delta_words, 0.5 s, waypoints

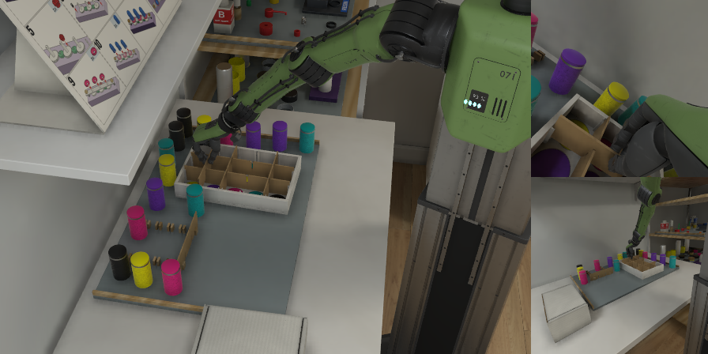R -158 1209 1450, -2 100 5, -97 -3 24, 0, tips 15 39 125, 21 53 125, 4 54 125, -10 40 66. Base. Camera 1293, 0 66 75, 100 0 0

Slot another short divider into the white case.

R left 1 down 14 near 2 tipaway 2 cw 4 tipleft 1t500506498i500495498m500497499r500500500 B500500500
